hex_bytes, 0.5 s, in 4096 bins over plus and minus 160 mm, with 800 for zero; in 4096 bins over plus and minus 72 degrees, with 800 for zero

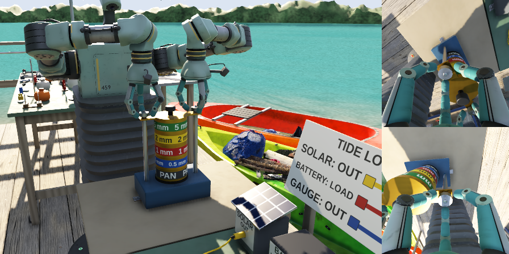R -142 287 1030, 0 100 0, -98 0 22, 40, tips 0 -28 146, 24 14 146, -24 14 146. L 16 287 1093, 0 100 -1, 37 -1 -93, 40, tips 0 28 147, 24 -14 147, -24 -14 146. Base. Camera 579, 0 31 95, 100 0 0

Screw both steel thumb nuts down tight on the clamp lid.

8067FD7F67FE8002D8DE58008727DA77A7BD7CD8877AE7CD8087F88007FD8052DCCE88007A48007C78257FF83381F803800800800
